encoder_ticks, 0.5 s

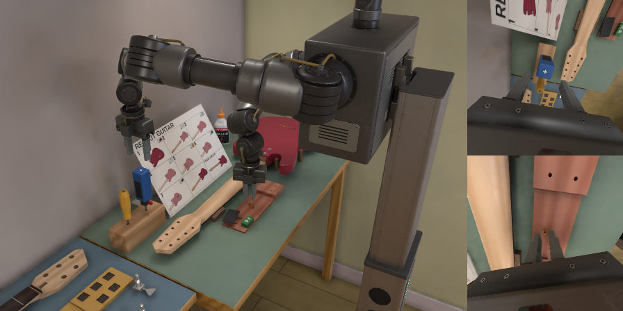R joints 66 6 -115 89 -62 -23 63, 393 -61 48, 0 0 -100, -94 -33 0, 16. L joints 98 15 -119 67 -68 17 52, 635 210 286, 0 0 -100, -100 2 0, 60. Torso joints 940. Base. Camera -228 1084 951, 45 -75 -49, -86 -51 -1
2801,2115,738,3061,1347,1784,2769,16,3163,2223,695,2807,1277,2246,2636,60,940,0,0,2048

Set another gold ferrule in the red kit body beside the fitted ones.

2777,2109,727,3016,1375,1782,2731,16,3163,2223,695,2807,1277,2246,2636,60,940,0,0,2048
